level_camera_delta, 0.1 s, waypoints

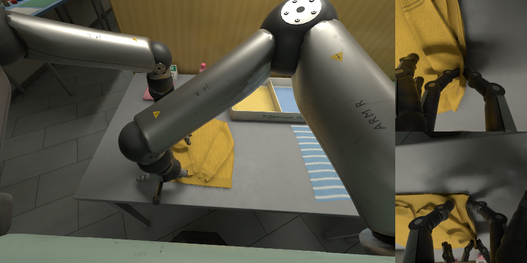R -91 540 230, 1 97 23, -100 -1 6, 20, tips 0 -21 144, 23 103 129, 0 17 146, -23 103 129. L -109 518 376, 0 99 -17, -100 1 5, 0, tips 0 12 146, 23 -78 145, 0 -6 148, -23 -77 145. Base. Head 3 52. Camera 559, 0 79 61, 100 0 0

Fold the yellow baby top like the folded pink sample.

R502500500500499499493t500503501i500499500m500495500r500499500 L500500500500500499501t500485493i500500500m500522489r500500500 B500501500 E503499
